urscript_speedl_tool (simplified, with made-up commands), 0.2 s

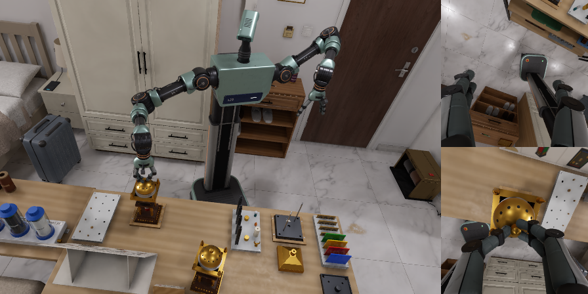R -262 1086 932, -3 100 -4, -98 -4 -18, 8, tips 0 -14 145, 12 11 146, -12 12 147. L 575 896 1312, 0 100 0, -96 0 -29, 126, tips 0 75 145, 12 -74 147, -12 -74 147. Base. Camera 1377, 6 67 74, 100 -9 0

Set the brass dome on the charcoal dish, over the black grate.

right: speedl(in_tool([0.000, 0.000, -0.002, 0.00, 0.00, 0.00]), a=5)
right: rq_move(230)
right: set_thumb([0.000, -0.018, 0.003])
right: set_index([0.000, 0.020, 0.002])
right: set_middle([0.000, 0.021, 0.003])
left: speedl(in_tool([0.000, 0.000, 0.000, 0.00, 0.00, 0.00]), a=5)
left: rq_move(0)
left: set_thumb([0.000, 0.000, 0.000])
left: set_index([0.000, 0.000, 0.000])
left: set_middle([0.000, 0.000, 0.000])
set_base([0.000, 0.000, 0.00])
